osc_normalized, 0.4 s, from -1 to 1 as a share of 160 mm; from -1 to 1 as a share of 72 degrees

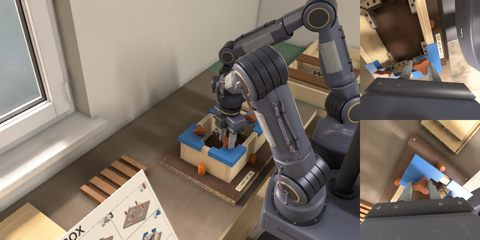R 459 -91 142, 0 0 -100, -78 -62 0, 39. L 346 88 142, 0 0 -100, -92 38 0, 39. Base. Camera -67 907 908, 48 -64 -60, -80 -60 1

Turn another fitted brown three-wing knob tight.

[0.004, -0.022, -0.001, 0.002, -0.004, -0.636, 0.57, -0.016, -0.015, -0.001, -0.001, 0.000, -0.603, 0.55, 0.000, 0.000, 0.000]
